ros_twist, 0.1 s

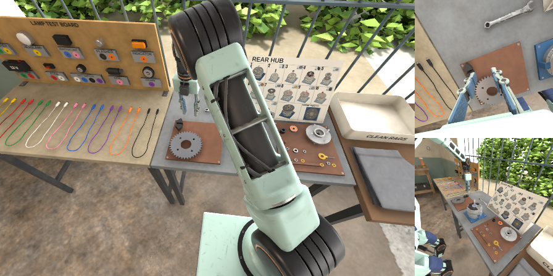R 546 282 120, -1 0 -100, -10 -100 0, 42. Base. Camera -8 143 710, 57 6 -82, 11 -99 0

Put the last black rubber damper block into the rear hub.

twist: {linear: {x: 0.051, y: 0.174, z: -0.120}, angular: {x: -0.04, y: 0.00, z: 0.32}}
gripper: {position: 0.042}
cmd_vel: {linear: {x: 0.000, y: 0.000}, angular: {z: 0.00}}
